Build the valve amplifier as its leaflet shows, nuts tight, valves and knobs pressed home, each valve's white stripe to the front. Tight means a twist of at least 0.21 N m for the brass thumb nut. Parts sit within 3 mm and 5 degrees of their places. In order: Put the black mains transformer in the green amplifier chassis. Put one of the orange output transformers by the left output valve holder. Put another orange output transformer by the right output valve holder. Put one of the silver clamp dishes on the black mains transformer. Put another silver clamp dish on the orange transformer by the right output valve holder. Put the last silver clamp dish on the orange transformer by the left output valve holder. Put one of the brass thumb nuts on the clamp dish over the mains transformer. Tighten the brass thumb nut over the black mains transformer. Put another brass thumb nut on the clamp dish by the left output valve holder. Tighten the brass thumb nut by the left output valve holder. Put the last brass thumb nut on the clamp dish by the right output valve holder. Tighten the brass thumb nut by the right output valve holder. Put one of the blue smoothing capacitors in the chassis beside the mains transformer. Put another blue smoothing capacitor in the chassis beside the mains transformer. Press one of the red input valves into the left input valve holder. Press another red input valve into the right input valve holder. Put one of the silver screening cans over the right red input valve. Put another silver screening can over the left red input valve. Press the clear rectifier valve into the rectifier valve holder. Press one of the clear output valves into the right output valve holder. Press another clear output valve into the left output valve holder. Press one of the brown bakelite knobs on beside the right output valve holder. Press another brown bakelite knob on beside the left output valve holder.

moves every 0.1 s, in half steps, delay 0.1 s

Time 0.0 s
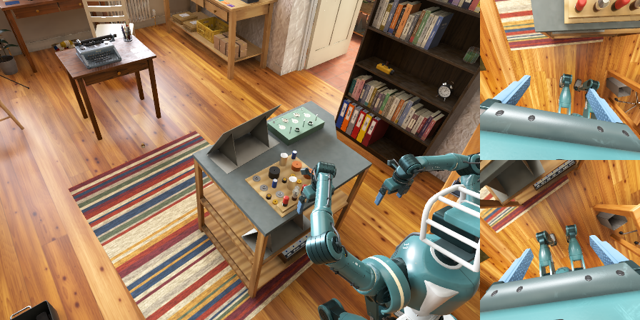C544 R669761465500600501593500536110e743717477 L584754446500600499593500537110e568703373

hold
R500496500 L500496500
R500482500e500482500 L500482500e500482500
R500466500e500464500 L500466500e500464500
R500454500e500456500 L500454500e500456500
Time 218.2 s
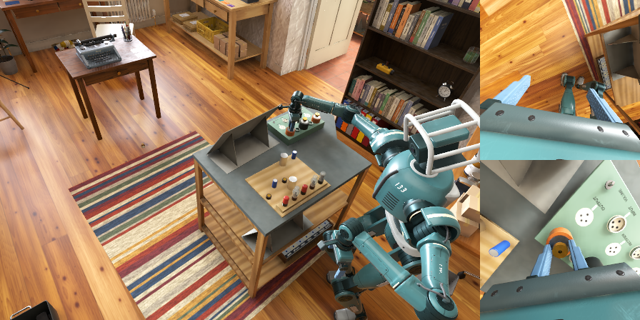C544 R590797626501600501489499599033e658744594 L599771398500600500502500600110e643720337

R500498500500468500500
R500500500500450500500
R500500500500430500500
R500500500500420500500
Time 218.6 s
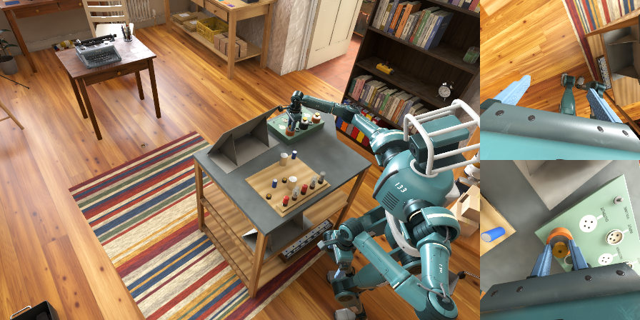C544 R590797626501600501457499590033e658744594 L599771398500600500502500600110e643720337

R500500500500422500500
R500500500500450500500
hold
hold
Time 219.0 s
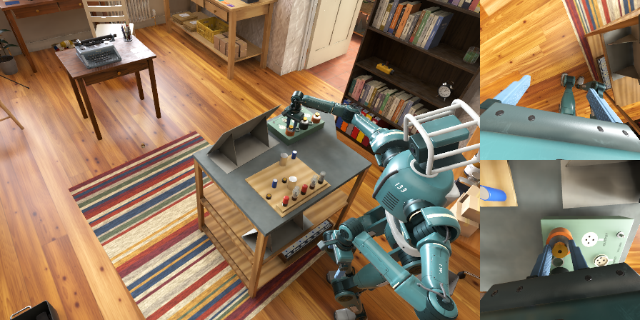C544 R590797626501600501423500563033e658744594 L599771398500600500502500600110e643720337

hold
R500500500500522500485
R500500500500542500500
R500500500500550500500
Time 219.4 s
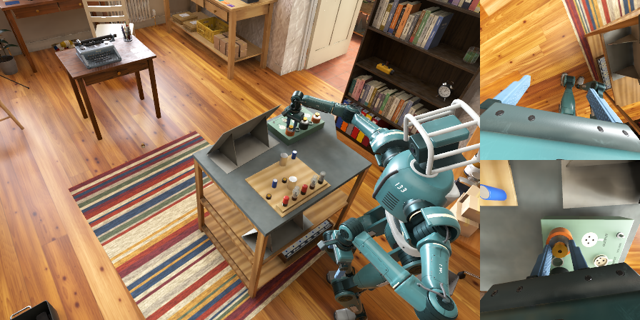C544 R590797626501600501429500571026e658744594 L599771398500600500502500600110e643720337

R500500500500550500500e503496500
R500500500500552500500
R500500500500490500500
hold
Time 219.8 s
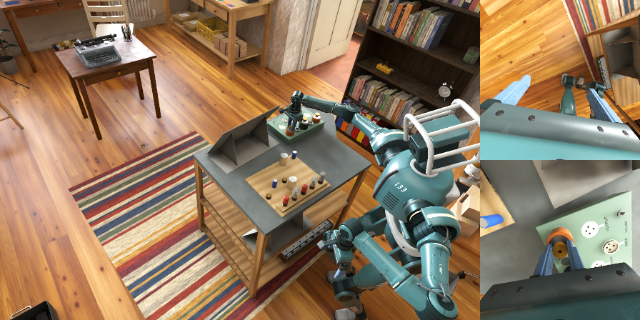C544 R590797626501600501456500590027e658743594 L599770398500600500502500600110e643720337

hold
hold
R500500500500500500504
R500500500500502500500
R500500500500512500500
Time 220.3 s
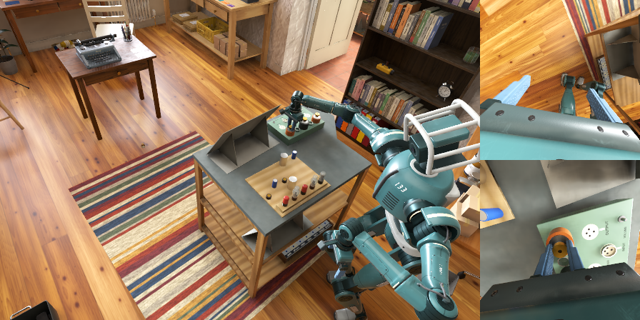C544 R590797626501600501443500582025e658743594 L599771398500600500502500600110e643720337

R500500500500522500500
R500500500500526500500
R500500500500524500500
R500500500500516500500
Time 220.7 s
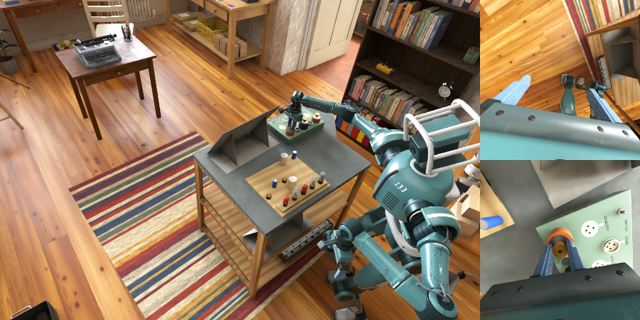C544 R590797626500600501455499589026e658743594 L599771398500600500502500600110e643720337

hold
hold
R500500500500502500510
R500500500500502500509
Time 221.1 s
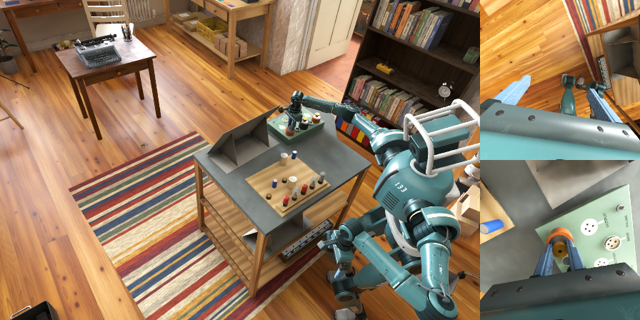C544 R590797626500600501459499591026e658743594 L599771398500600500502500600110e643720337

hold
hold
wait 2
R501468499
R502438491500498500500
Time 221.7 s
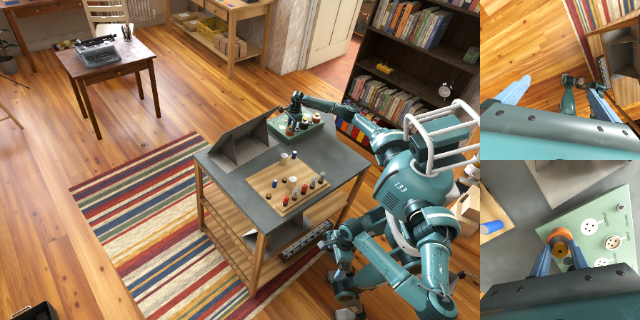C544 R590796626501600501459500591035e658743594 L599771398500600500502500600110e643720337

R512440460500490500500
R520462427500484500500
R528486407500480500500
R530504398499478499500
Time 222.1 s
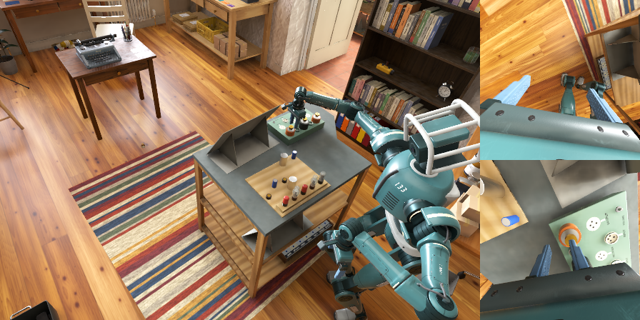C544 R593785615500600501452499588035e667738597 L599771398500600500502500600110e643720337

R532512394499478499500
R529512394499478499500
R524512393499476499500
R514514392499476499500
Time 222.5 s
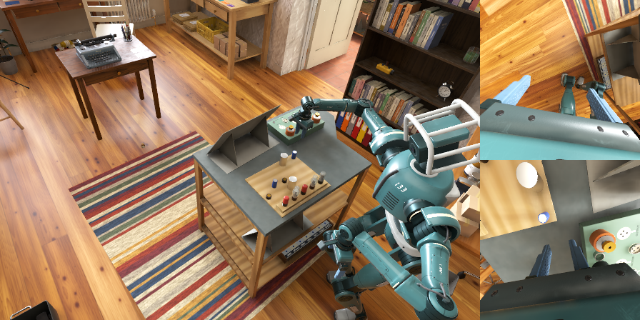C544 R599787592500600502438499578035e673735598 L599771398500600500502500600110e643720337

R503516392499474499500
R489514393499474499500
R472512397499474499500
R458514403497474500500
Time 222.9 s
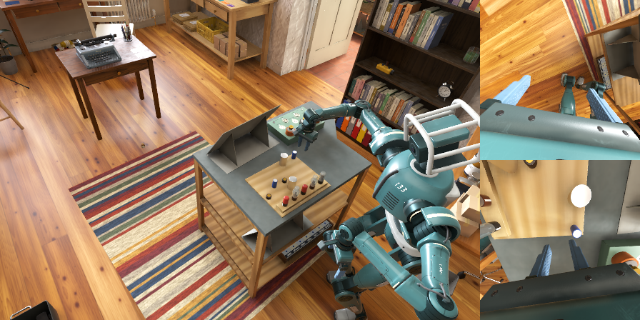C544 R597790569500600502424499565035e664742596 L599770398500600500502500600110e643720337

R445514409497474500500
R435512414499476499500
R427512420500476500500
R421512426499478501500
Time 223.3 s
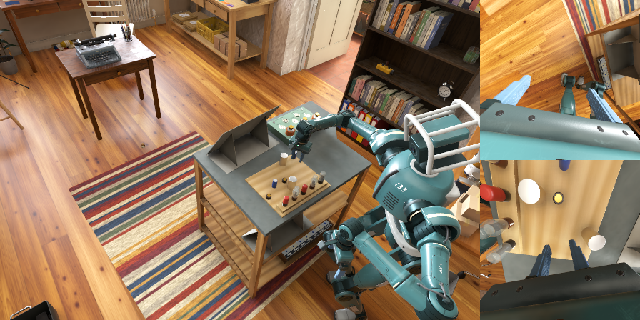C544 R586793552501600500414500551035e650750590 L599770398500600500502500600110e643720337

R420510430499478501500
R420512430499478501500
R425518434499480501500
R435524444499482501500
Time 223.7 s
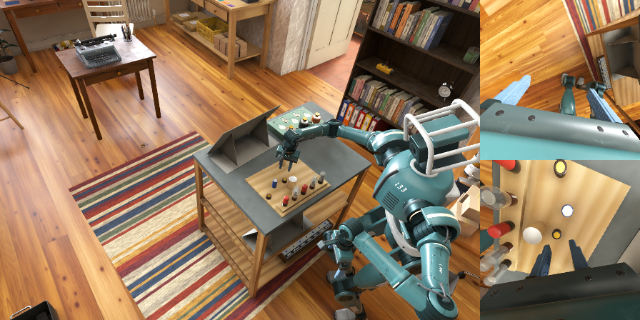C544 R566796535501600500406501534035e627756572 L599771398500600500502500600110e643720337

R459530465500488503500
R482534487
R496524499
R500508500500500500500
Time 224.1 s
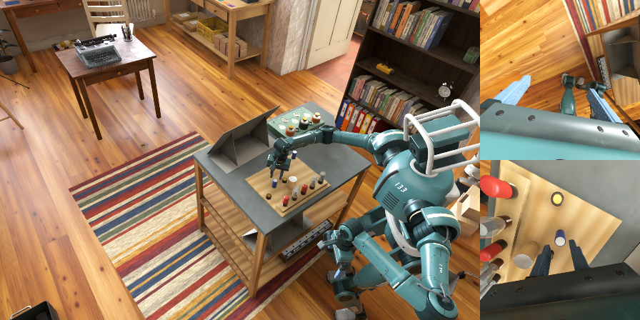C544 R559801528500600500404500527035e623758566 L599771398500600500502500600110e643720337

hold
hold
hold
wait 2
R501524501
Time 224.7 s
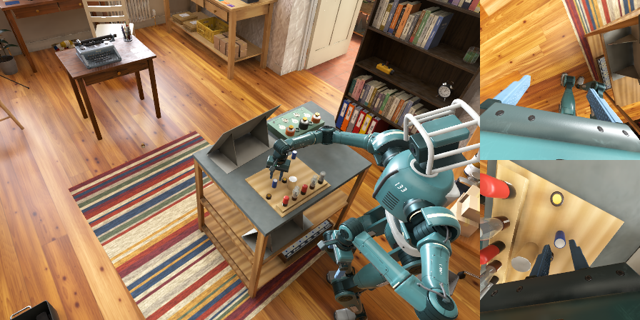C544 R559802528500600500404500527035e623758566 L599771398500600500502500600110e643720337

R500546503
R499550501501500501500
R499536499
R501520499
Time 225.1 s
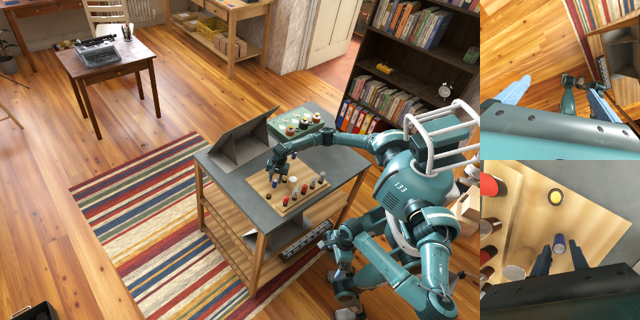C544 R559809529500600501404500527035e624761566 L599771398500600500502500600110e643720337

R500506500
hold
R500500500500500500485
hold
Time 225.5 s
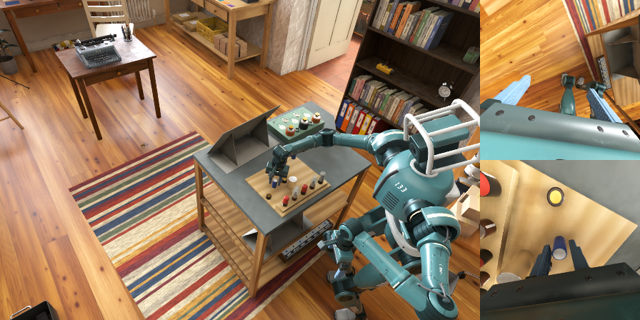C544 R559812529499600501404499527035e624762566 L599771398500600500502500600110e643720337

hold
hold
hold
hold
R500468500
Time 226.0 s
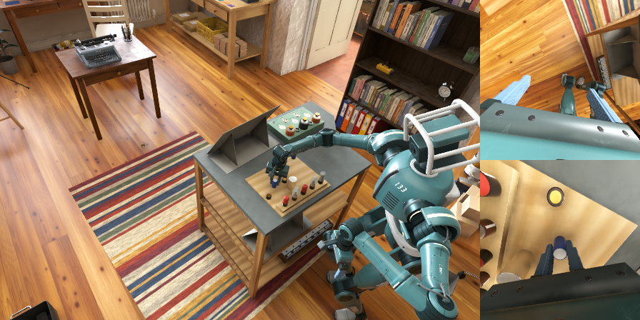C544 R559812529499600501404499527024e624762566 L599771398500600500502500600110e643720337

R502436504
R508418521
R516420542
R526440570499502499500
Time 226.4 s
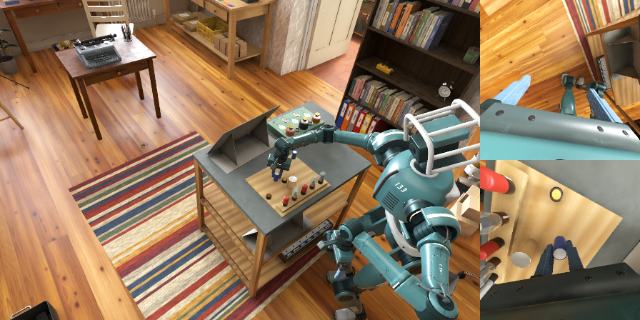C544 R560799532499600501404499527024e624758568 L599771398500600500502500600110e643720337

R534464588
R539480597500502500500
R537484599500504500500
R537484599
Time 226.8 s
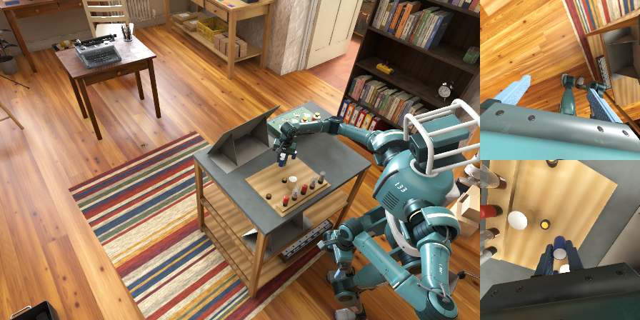C544 R568791551499600500404499529024e634753579 L599771398500600500502499600110e643720337

R539484597501502499500
R539486597501502499500
R537486599
R539484600500502500500
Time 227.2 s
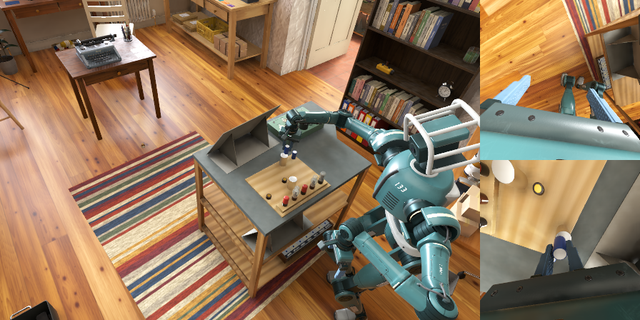C544 R577788572500600500405500531024e647748589 L599771398500600501502499600110e643720337

R539484600500504500500
R539484597
R539484597501502499500
R537484599500502500500
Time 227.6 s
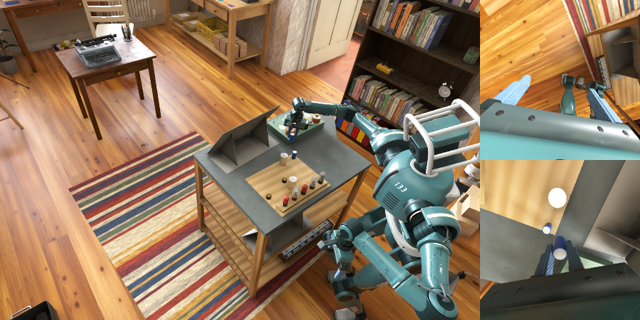C544 R586784593500600500405500532024e659742595 L599771398500600501502499600110e643720337

R537486599500502500500
R537486599500504500500
R539486597
R537494596
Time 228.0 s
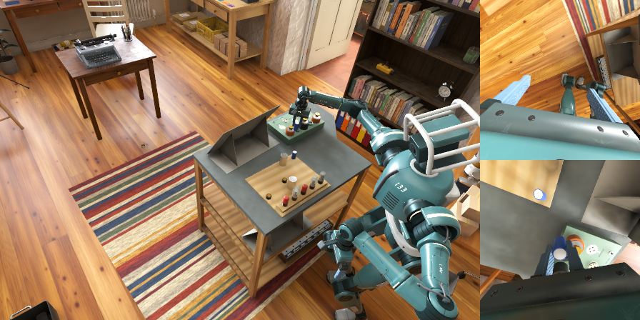C544 R595781615500600499406501534024e666738597 L599771398500600500502500600110e643720337

R536508592503502500500
R528540571
R516566545
R507564522500502500500
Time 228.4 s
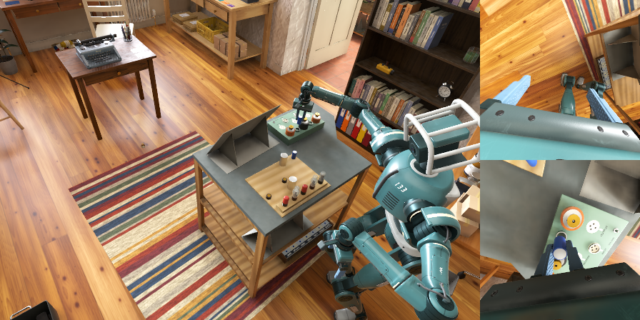C544 R603788633501600500406501535024e668737597 L599771398500600500502500600110e643720337

R502546507
R500522500
hold
hold
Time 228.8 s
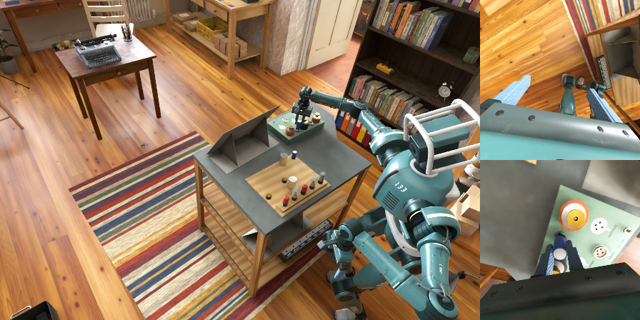C544 R603794634500600500407500536024e668739597 L599771398500600500502500600110e643720337

hold
R500500500
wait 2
R499510499
R499520499
R500522500
R501520501
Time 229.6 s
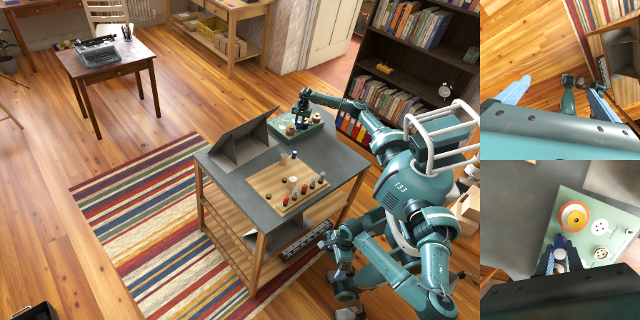C544 R603797633501600500407501536024e668739597 L599771398500600500502500600110e643720337

R500520500
R500516500
R500508500
R500502500
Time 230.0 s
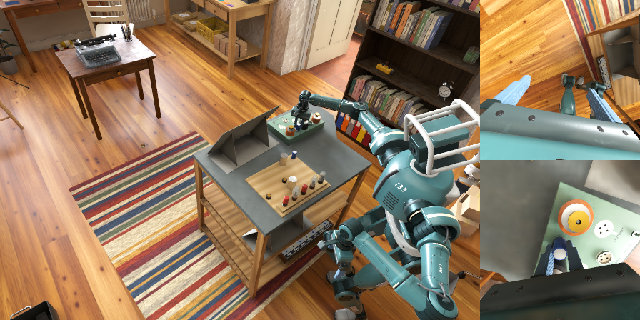C544 R603801634501600500407501536024e668740597 L599771398500600500502500600110e643720337

hold
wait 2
R500502500500500500510
R500502500500500500508
hold
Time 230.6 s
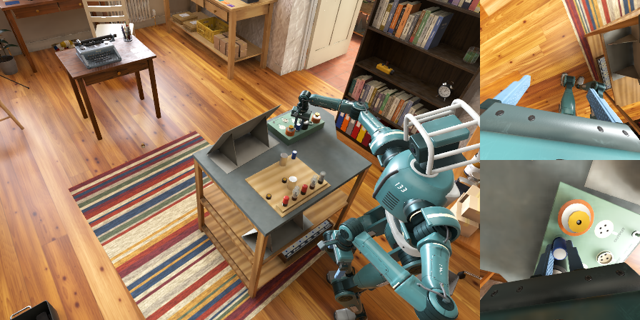C544 R603801633500600500407500536029e668740597 L599771398500600500502500600110e643720337

hold
R500500500
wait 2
R500472500
R500442497
R498422487
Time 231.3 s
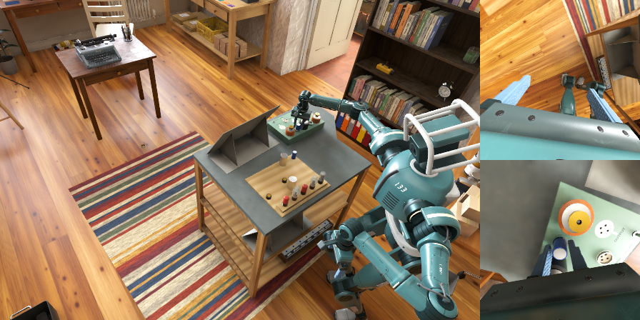C544 R603799633500600500407500536032e668740597 L599771398500600500502500600110e643720337

R496422469500498500505
R489448441
R485482419500500500500
R483506406
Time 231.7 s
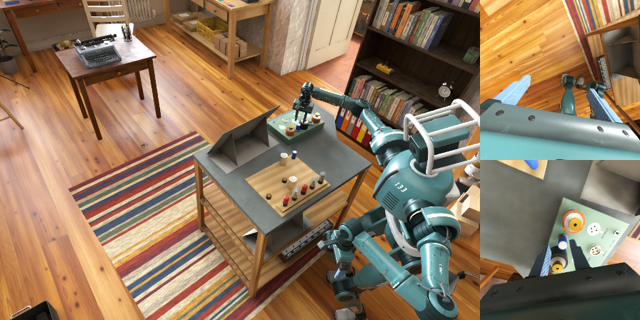C544 R601784626500600500406500535037e670736597 L599771398500600500502500600110e643720337

R482518403
R484522405
R483522406
R483524406
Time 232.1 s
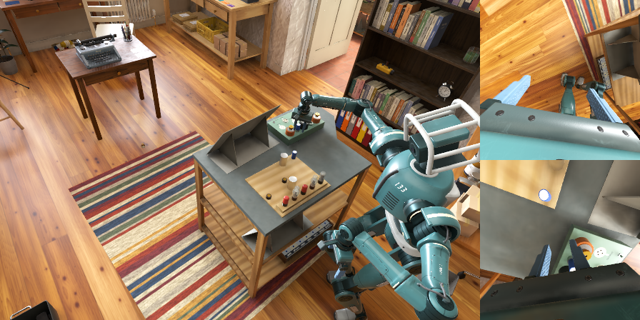C544 R597787603500600501407500536037e671736598 L599771398500600500502500600110e643720337

R483528409
R485542427e481512497
R490556451e487512496
R495552476
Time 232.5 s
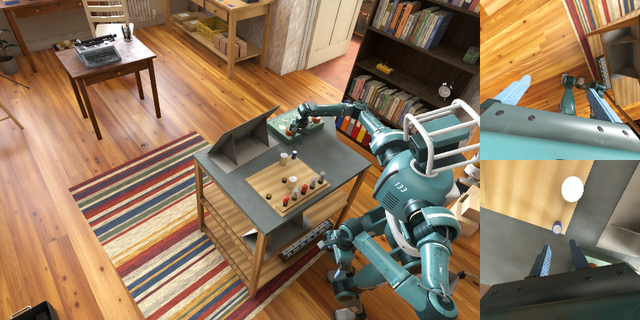C544 R593794587500600500407500536037e668739597 L599771398500600500502500600110e643720337

R500540492
R500520500
hold
hold
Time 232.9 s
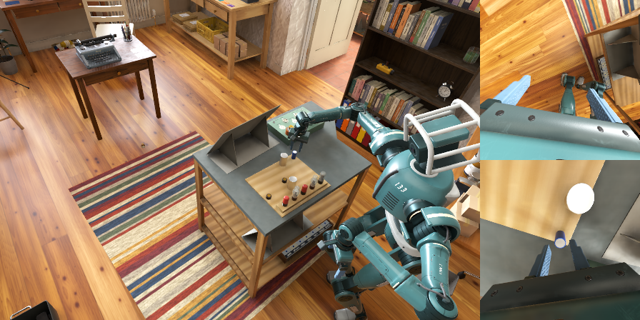C544 R592802584500600500407500536037e666741596 L599770398500600500502500600110e643720337

hold
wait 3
R500522500
R500546500503500500500
R500550500
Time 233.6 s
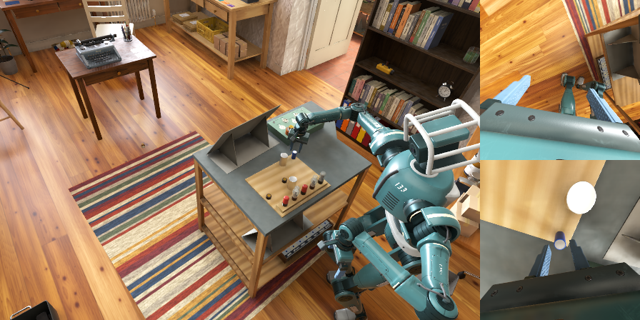C544 R592807584500600501407500536037e666742596 L599771398500600500502500600110e643720337

R500538500500500500500
R500520500
hold
hold
